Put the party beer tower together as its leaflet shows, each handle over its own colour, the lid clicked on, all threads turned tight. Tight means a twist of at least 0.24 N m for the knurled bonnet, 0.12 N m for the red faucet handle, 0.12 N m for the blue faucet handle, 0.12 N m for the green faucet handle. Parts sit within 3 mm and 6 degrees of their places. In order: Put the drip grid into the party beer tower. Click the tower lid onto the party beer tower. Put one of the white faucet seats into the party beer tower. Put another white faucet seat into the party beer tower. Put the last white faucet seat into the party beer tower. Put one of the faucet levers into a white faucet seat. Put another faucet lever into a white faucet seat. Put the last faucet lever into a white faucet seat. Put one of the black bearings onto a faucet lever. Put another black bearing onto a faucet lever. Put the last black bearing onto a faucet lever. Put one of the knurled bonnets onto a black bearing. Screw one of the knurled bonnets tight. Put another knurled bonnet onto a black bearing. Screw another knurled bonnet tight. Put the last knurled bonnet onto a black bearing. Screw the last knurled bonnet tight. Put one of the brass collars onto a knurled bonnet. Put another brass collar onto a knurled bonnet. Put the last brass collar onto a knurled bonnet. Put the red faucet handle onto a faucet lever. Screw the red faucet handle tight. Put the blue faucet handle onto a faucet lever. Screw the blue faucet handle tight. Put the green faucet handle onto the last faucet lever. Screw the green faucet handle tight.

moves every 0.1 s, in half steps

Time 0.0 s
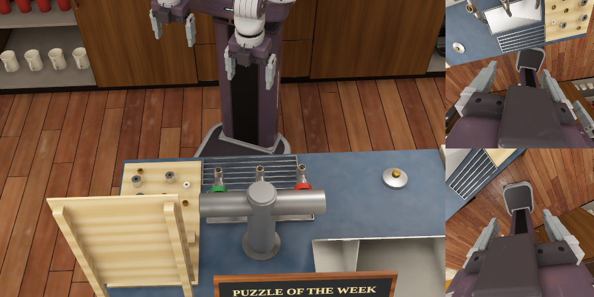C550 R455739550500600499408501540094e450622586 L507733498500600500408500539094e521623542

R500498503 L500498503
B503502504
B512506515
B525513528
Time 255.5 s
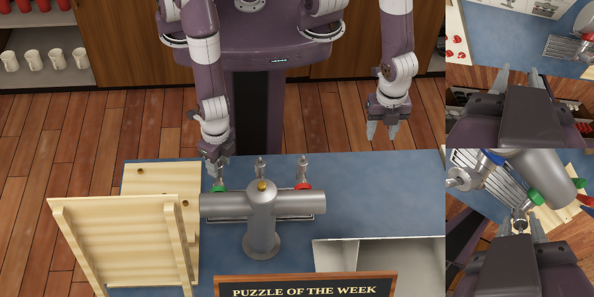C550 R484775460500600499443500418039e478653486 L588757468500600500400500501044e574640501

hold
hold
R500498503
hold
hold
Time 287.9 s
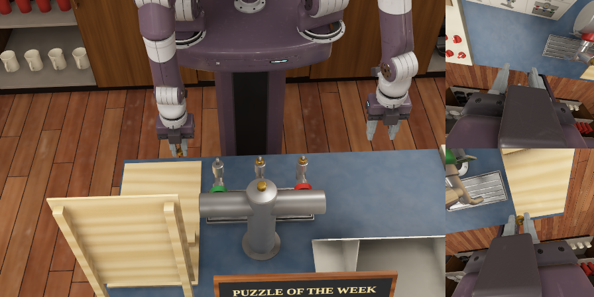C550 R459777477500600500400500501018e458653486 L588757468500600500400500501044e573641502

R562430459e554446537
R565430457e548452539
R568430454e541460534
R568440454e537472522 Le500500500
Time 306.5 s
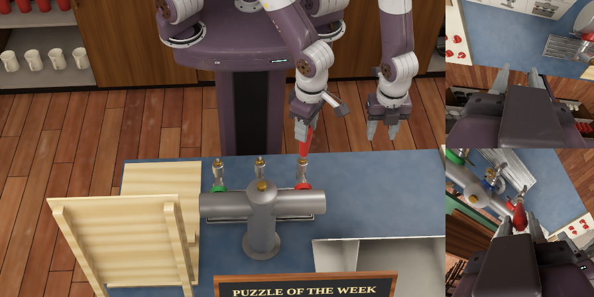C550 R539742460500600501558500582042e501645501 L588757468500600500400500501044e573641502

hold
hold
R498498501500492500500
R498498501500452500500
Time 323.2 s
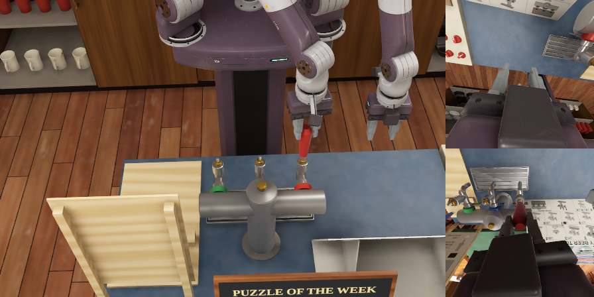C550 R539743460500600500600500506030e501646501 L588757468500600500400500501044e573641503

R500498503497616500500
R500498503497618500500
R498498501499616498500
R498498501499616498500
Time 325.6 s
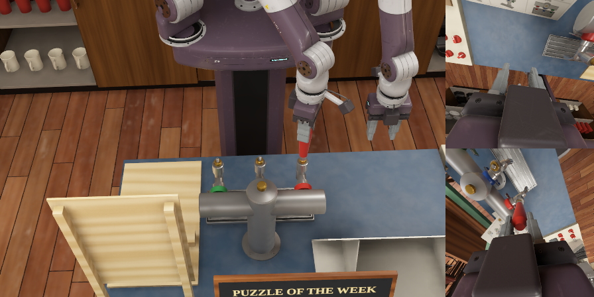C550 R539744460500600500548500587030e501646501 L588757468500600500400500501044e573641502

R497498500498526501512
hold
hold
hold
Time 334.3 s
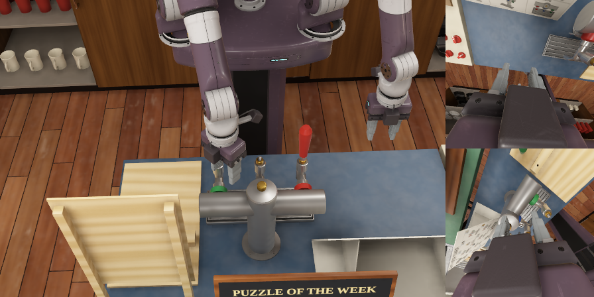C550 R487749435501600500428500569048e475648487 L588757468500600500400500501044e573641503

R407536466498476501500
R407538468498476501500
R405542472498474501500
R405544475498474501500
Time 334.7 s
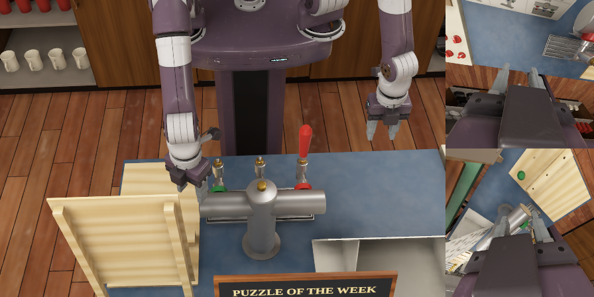C550 R467757427501600500416501555048e465655480 L588757468500600500400500501044e573641503

R407548478498476501500
R410552482498476501500
R411554486498476501500
R410556489498476501500
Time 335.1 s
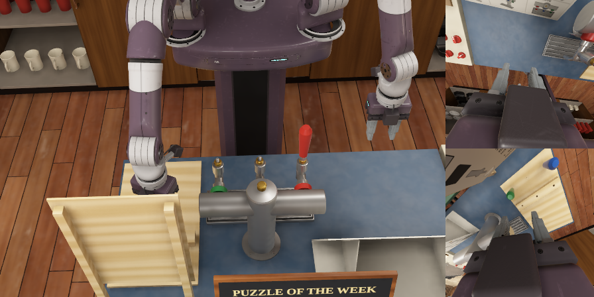C550 R447769423501600500408501539048e454665474 L588757468500600500400500501044e573641503

R411556490498474501500
R411556490498476501500
R413558489498478501500
R414562491498478501500
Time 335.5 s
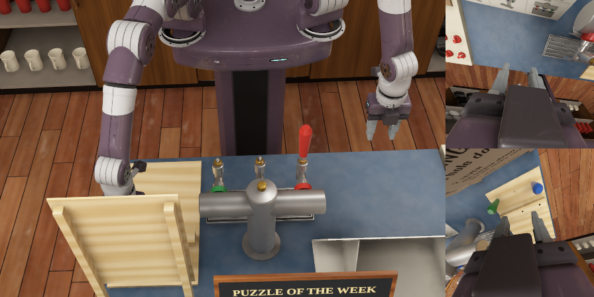C550 R428781420501600501402501521048e442679471 L588757468500600500400500501044e573641503

R424566491498478501500
R437568494498476501500
R459560496498480501500
R480546498497484502500
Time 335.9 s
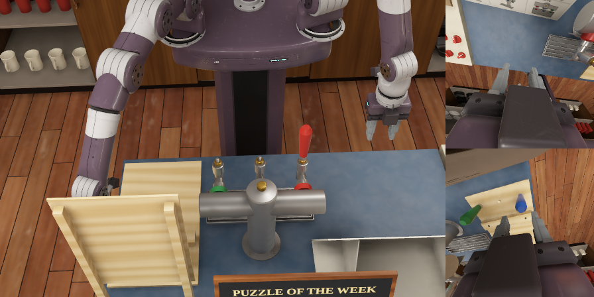C550 R414795419501600501400501505048e434696470 L588757468500600500400500501044e573641503

R494524499
R501506502498498501500
hold
hold
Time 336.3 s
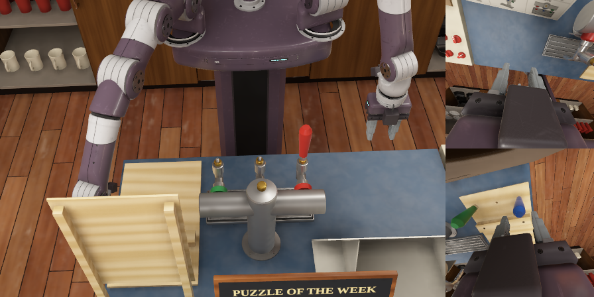C550 R413798418500600500400500501048e434699470 L588757468500600500400500501044e573641503

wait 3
R501498502
R504498502
hold
hold
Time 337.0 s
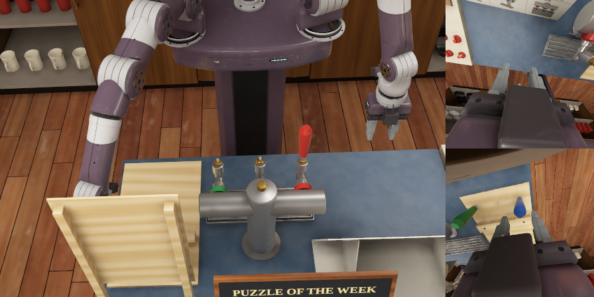C550 R414799418500600500400500501048e434699470 L588757468500600500400500501044e573641503

hold
R501514502
R503532500
R503538500
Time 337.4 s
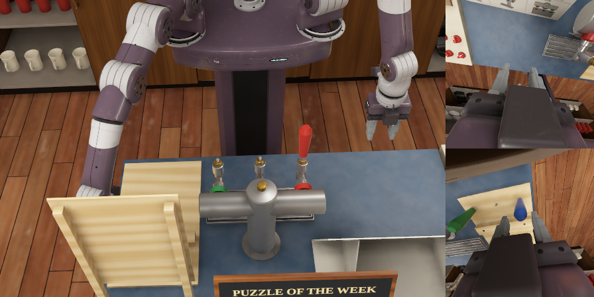C550 R414803418500600500400500501048e434703469 L588757468500600500400500501044e573641503

R501534502
R500532503
R500528503
R501516502
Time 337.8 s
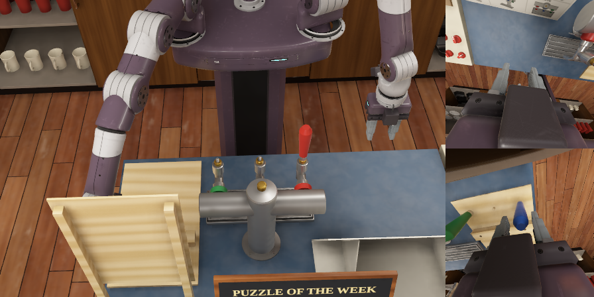C550 R414810418500600500400500501048e434711470 L588757468500600500400500501044e573641503

R501504502
hold
hold
R500498503500498500460
R500498503500498500460
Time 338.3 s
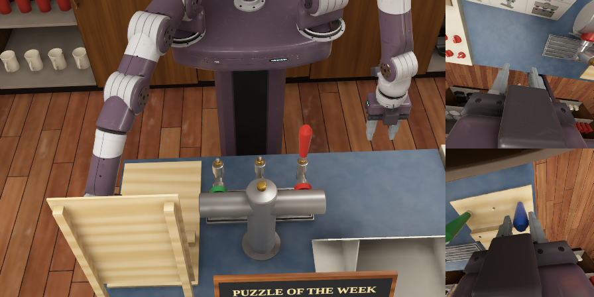C550 R414811418500600500400500500031e434712470 L588757468500600500400500501044e573641503

R501498502500500500463
hold
hold
hold
R500474503
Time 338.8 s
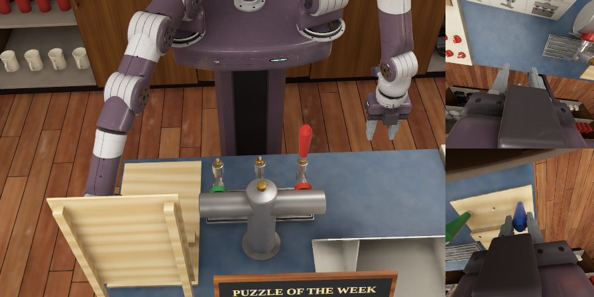C550 R414810418500600500400500500030e435712470 L588757468500600500400500501044e573641503

R502448503500498500500
R517424509500484500500
R532410515500470500500
R544402521502462499500
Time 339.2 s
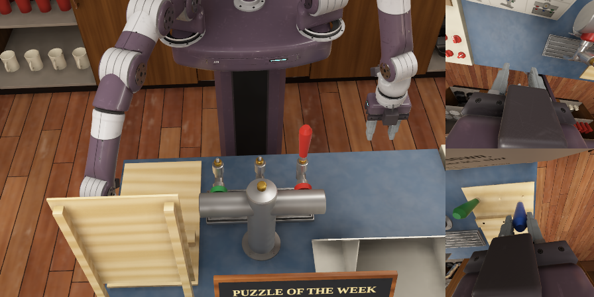C550 R419794420499600499401499485030e436694470 L588757468500600500400500501044e573641503

R554404527502460499500
R558408529502456499500
R561410529503450498500
R565414531503448498500
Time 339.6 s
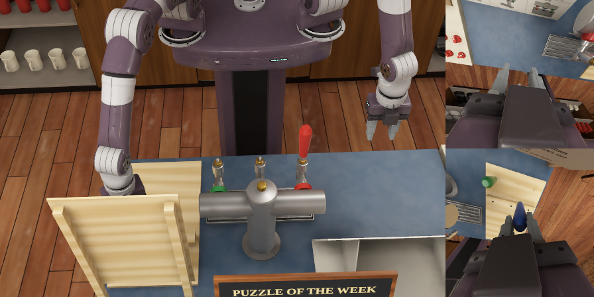C550 R431774425500600499412499453030e443671474 L588757468500600500400500501044e573641503

R567418531502448499500
R573424532502448499500
R578430535502446499500
R582436537502446499500
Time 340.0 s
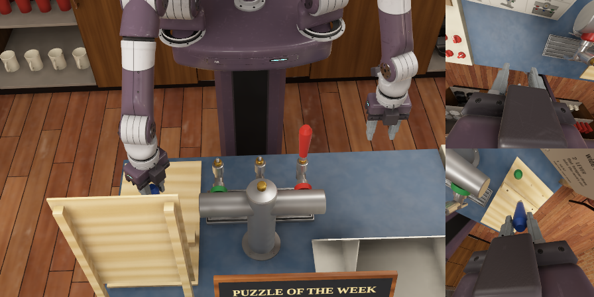C550 R447759432500600499437499422030e453655481 L588757468500600500400500501044e573641503

R585442538502448499500
R589450540502448499500
R592458543502448499500
R593462544502448499500
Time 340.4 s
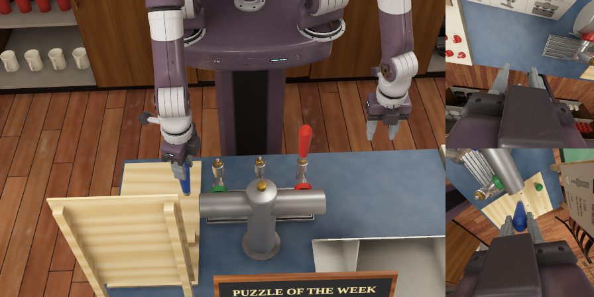C550 R467749441500600499471499404030e464644490 L588757468500600500400500501044e573641503

R594464543502450499500
R596466542502450499500
R594468543502448499500
R594468543502448499500
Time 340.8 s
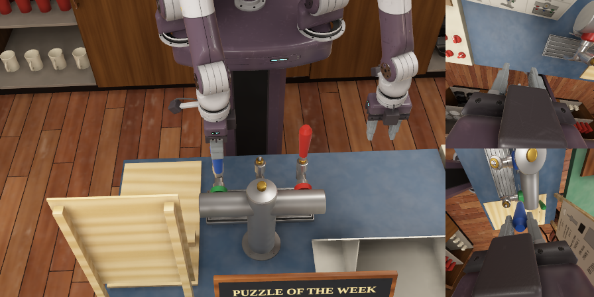C550 R488742450499600499509499400030e473638499 L588757468500600500400500501044e573641502

R594468543502450499500
R593472542502452499500
R586480539500454497500
R567490531500464497500
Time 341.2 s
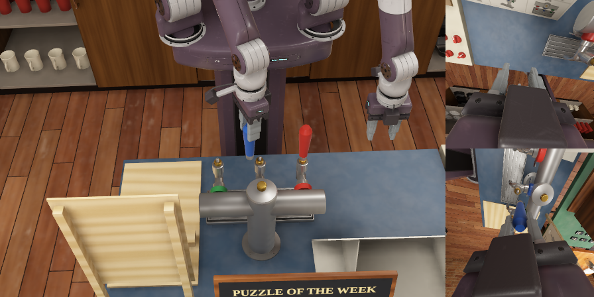C550 R507737458499600499542499409030e482636505 L588757468500600500400500501044e573641502

R544498521502476499500
R521500511502486499500
R506498505
R501498504
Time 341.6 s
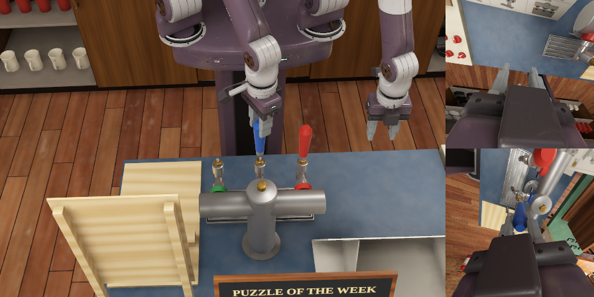C550 R512737460500600500550500413030e484636506 L588757468500600500400500501044e573641502

hold
hold
R498498501
hold
hold
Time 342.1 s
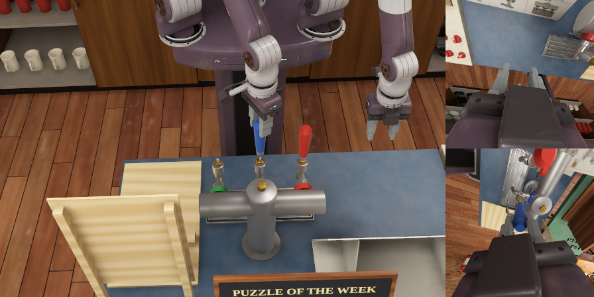C550 R512738460500600500550500413030e484636506 L588757468500600500400500501044e573641502

hold
hold
hold
R497498502
R495498504
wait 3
R498500501
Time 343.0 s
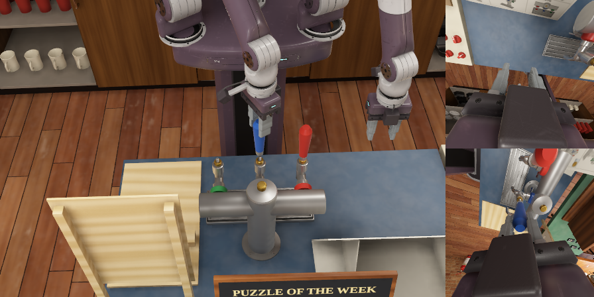C550 R512737460500600500550500413030e484636506 L588757468500600500400500501044e573641502

R500504503
R498508504
R498510504
R497508502
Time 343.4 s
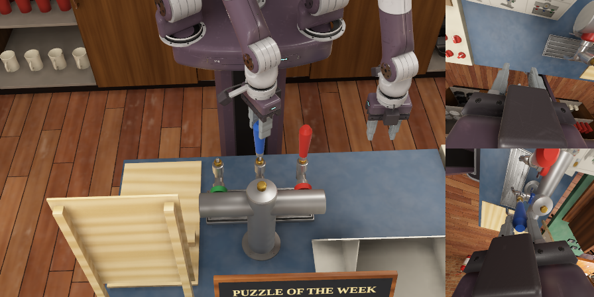C550 R512739461500600500550500413030e485637505 L588757468500600500400500501044e573641502

R497508502
R497508502
R497510502
R498510504
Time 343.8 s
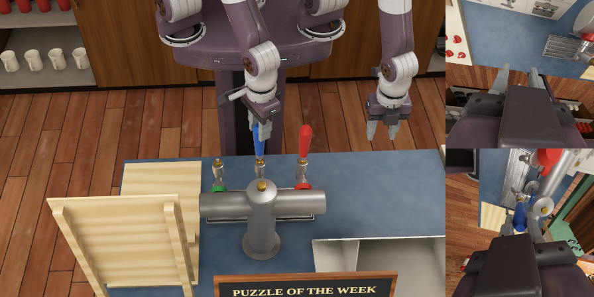C550 R511742461500600500550500413030e485638505 L588757468500600500400500501044e573641502

R500508503
R498506501
hold
R498498501
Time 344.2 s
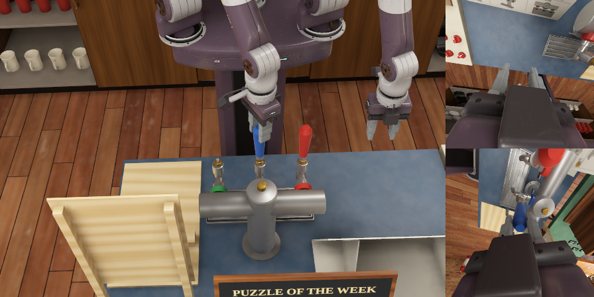C550 R512743461500600500550500413030e486638504 L588757468500600500400500501044e573641502

hold
hold
hold
hold
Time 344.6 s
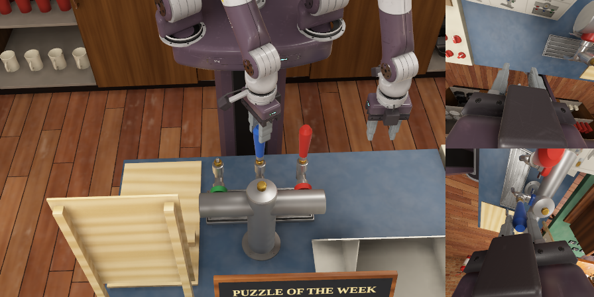C550 R512743460500600500550500413030e486638504 L588757468500600500400500501044e573641502

hold
R497498502499546498500
R497498502499590498500
R500498503500606500500
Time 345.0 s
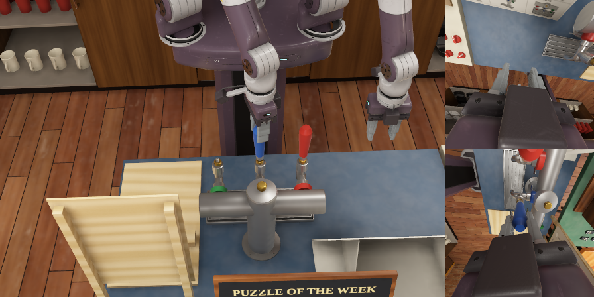C550 R511743461500600500518500402030e485638504 L588757468500600500400500501044e573641502

R500498503498606501500
R498498501498606501500
R498498501498606501500
R498498501498608501500
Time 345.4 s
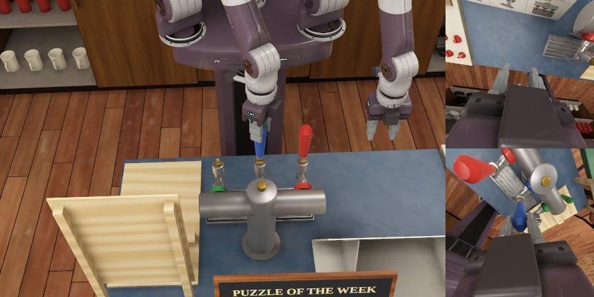C550 R512743461500600500441500419030e486638504 L588757468500600500400500501044e573641502

R497498500498608501500
R497498500498606501500
R497498500498606501500
R496500501497608502500
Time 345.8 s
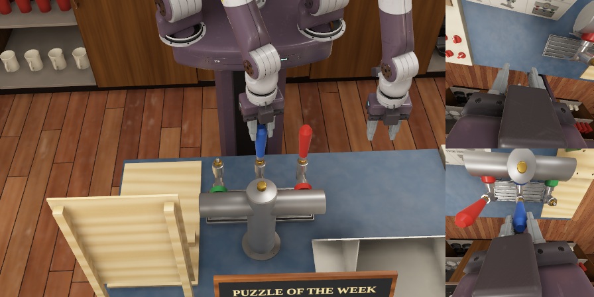C550 R512743460501600501401501487030e486638504 L588757468500600500400500501044e573641502

R496500501497608502500
R495498504498608501500
R495498504498608501500
R497498502501606502500
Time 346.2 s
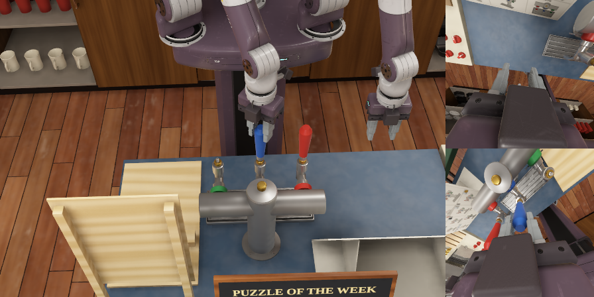C550 R512743460501600499423501563030e485638504 L588757468500600500400500501044e573641502

R497498502501606502500
R497500502500608500500
R495500504498608501500
R495498504498606501500
